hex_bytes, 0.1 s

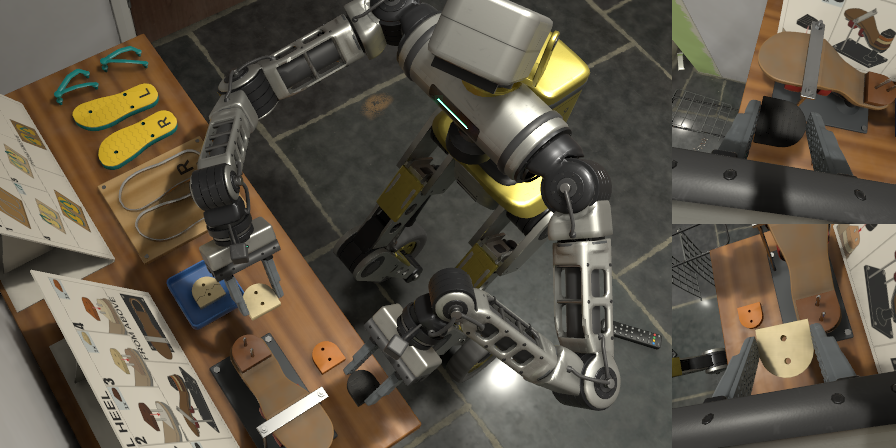R -65 1236 542, 32 80 -51, -85 1 -52, 52. L 98 1224 401, -55 74 -37, -56 0 83, 47. Camera 1405, 4 88 48, 100 -5 0

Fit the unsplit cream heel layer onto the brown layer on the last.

87E8B186F81D8037DE9E4800800800800800800AAE
